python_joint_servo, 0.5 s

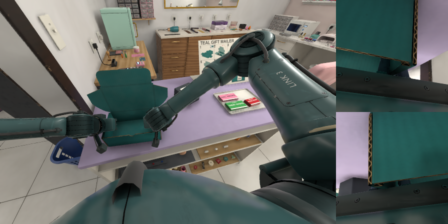R joints 102 16 -123 116 -130 74 -62, 458 -62 29, 60 -9 -80, 10 99 -4, 19. L joints 100 44 -123 122 40 -59 93, 484 161 33, 60 -7 -80, 10 100 -1, 9. Torso joints 327. Base. Head -14 46. Camera 107 -20 457, 68 -17 -72, -25 -97 0
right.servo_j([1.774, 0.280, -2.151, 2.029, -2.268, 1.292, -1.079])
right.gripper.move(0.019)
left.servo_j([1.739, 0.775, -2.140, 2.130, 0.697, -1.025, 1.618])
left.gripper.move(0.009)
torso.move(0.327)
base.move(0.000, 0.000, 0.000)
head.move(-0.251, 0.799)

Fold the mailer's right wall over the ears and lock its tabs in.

right.servo_j([1.737, 0.228, -2.183, 1.969, -2.262, 1.314, -1.093])
right.gripper.move(0.018)
left.servo_j([1.738, 0.774, -2.138, 2.123, 0.704, -1.014, 1.614])
left.gripper.move(0.000)
